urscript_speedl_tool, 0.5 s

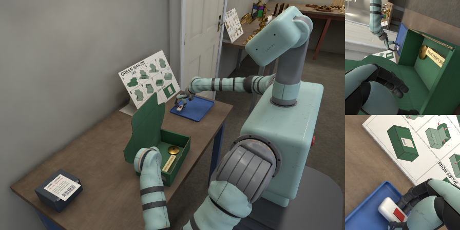R 49 778 1160, 0 100 -1, -86 0 51, 21, tips 13 23 104, 18 56 105, 3 57 105. L -97 675 627, -40 87 30, -39 14 -91, 31, tips 12 -18 104, 17 -61 106, 4 -61 105. Base. Camera 804, 0 58 81, 100 0 0

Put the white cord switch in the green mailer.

speedl(in_tool([0.001, -0.001, -0.120, 0.00, 0.00, 0.00]), a=5) # right
rq_move(235) # right
set_thumb([0.000, 0.000, 0.000]) # right
set_index([0.000, 0.000, 0.000]) # right
set_middle([0.000, 0.000, 0.000]) # right
speedl(in_tool([0.000, 0.000, 0.000, 0.00, 0.00, 0.00]), a=5) # left
rq_move(157) # left
set_thumb([0.000, 0.000, 0.000]) # left
set_index([0.000, 0.000, 0.000]) # left
set_middle([0.000, 0.000, 0.000]) # left
set_base([0.000, 0.000, 0.000])
